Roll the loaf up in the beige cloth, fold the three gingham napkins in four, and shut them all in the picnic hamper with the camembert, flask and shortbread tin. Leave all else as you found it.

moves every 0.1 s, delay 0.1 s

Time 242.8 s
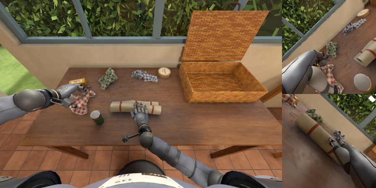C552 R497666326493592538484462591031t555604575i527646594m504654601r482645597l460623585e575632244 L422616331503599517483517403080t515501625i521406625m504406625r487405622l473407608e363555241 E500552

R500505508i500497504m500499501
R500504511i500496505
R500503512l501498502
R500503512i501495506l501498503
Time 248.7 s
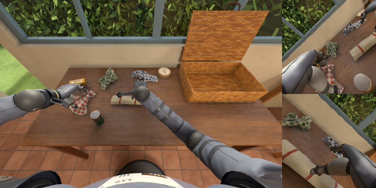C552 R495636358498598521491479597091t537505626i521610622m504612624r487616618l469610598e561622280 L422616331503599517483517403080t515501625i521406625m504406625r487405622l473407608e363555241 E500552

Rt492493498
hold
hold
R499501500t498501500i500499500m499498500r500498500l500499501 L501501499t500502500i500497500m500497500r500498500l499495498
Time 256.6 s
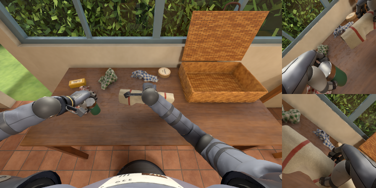C552 R510632351501598520503480598053t516508624i521576626m504575626r487572621l472570609e570622277 L436621327504599514475514404048t515486624i521423625m504423626r487430622l473428609e365570245 E500552

R523480490499499500500e518497499 L501478507
R523481489 L501477507
R523480490499499500500 L501477507
R523480490 L502477507
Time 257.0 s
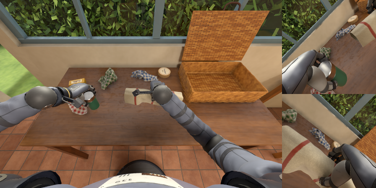C552 R518625347500598519502481598053t516508624i521576626m504575626r487572621l472570609e578621276 L436613330504599514475514404048t515486624i521423625m504423626r487430622l473428609e366570248 E500552

R523481490499499500500 L502478507
R521482490 L501479506
R519483492500499499500 L500482506
R513489494500499499500 L501487504
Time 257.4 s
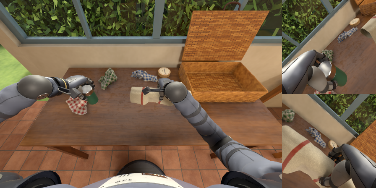C552 R529616343500598518501482598053t516508624i521576626m504575626r487572621l472570609e585619276 L436603333504599514475514404048t515486624i521423625m504423626r487430622l473428609e367571251 E500552

R506494497 L501493502
L500497500
R501498500
hold
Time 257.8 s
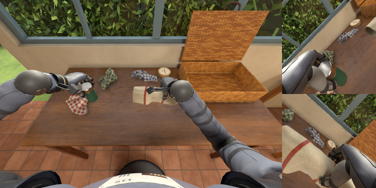C552 R531613342500598517500483598053t516508624i521576626m504575626r487572621l472570609e587618275 L437601334504599514475514404048t515486624i521423625m504423626r487430622l473428609e367572253 E500552

hold
R500500499
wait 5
B500500499
B500500498
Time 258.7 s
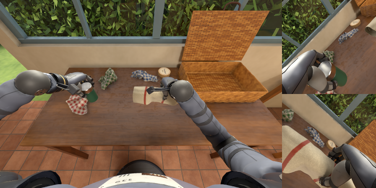C552 R532613342500598517500483598053t516508624i521576626m504575626r487572621l472570609e587618275 L437601334504599514475514404048t515486624i521423625m504423626r487430622l473428609e367572253 E500552

B500500496
B500500494
B500500492
B500500491
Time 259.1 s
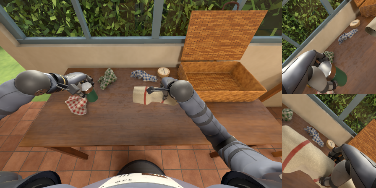C552 R532613342500598517500483598053t516508624i521576626m504575626r487572621l472570609e587618275 L437601334504599514475514404048t515486624i521423625m504423626r487430622l473428609e367572253 E500552

B500500490
B500500489
B500500488
B500500486
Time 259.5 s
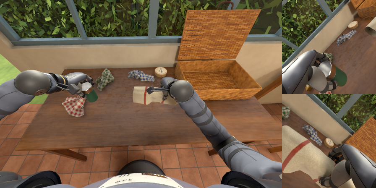C552 R532613342500598517500483598053t516508624i521576626m504575626r487572621l472570609e587618275 L437601334504599514475514404048t515486624i521423625m504423626r487430622l473428609e367572253 E500552

B500500485
B500500484
B500500484
B500500484
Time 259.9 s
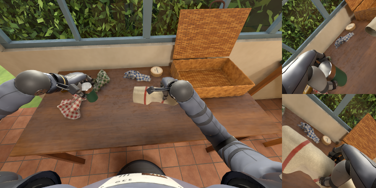C552 R532613342500598517500483598053t516508624i521576626m504575626r487572621l472570609e587618275 L437601334504599514475514404048t515486624i521423625m504423626r487430622l473428609e367572253 E500552

B500500483
B500500482
B500500482
B500500482
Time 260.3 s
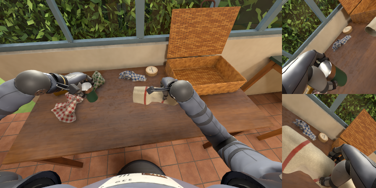C552 R532613342500598517500483598053t516508624i521576626m504575626r487572621l472570609e587618275 L437601334504599514475514404048t515486624i521423625m504423626r487430622l473428609e367572253 E500552

B500500482
B500500483
B500500483
B500500483
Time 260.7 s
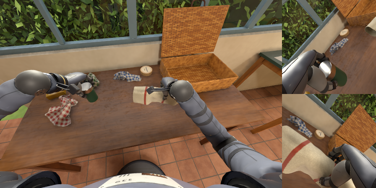C552 R532613342500598517500483598053t516508624i521576626m504575626r487572621l472570609e587618275 L437601334504599514475514404048t515486624i521423625m504423626r487430622l473428609e367572253 E500552

B500500484
B500500485
B500500486
B500500487
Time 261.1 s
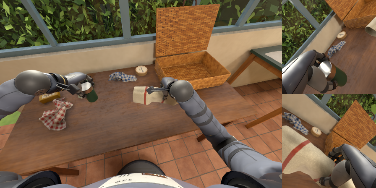C552 R532614342500598517500483598053t516508624i521576626m504575626r487572621l472570609e587618275 L437601334504599514475514404048t515486624i521423625m504423626r487430622l473428609e367572253 E500552

B500500488
B500500489
B500500490
B500500492
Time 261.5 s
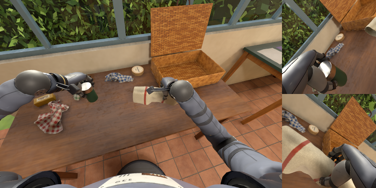C552 R532613342500598517500483598053t516508624i521576626m504575626r487572621l472570609e588618275 L437601334504599514475514404048t515486624i521423625m504423626r487430622l473428609e367572254 E500552

B500500494
B500500495
B500500496
hold
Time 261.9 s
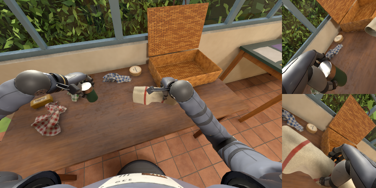C552 R532613342500598517500483598053t516508624i521576626m504575626r487572621l472570609e587618275 L437601334504599514475514404048t515486624i521423625m504423626r487430622l473428609e367572254 E500552

hold
B500500499
B500500497
B500500495
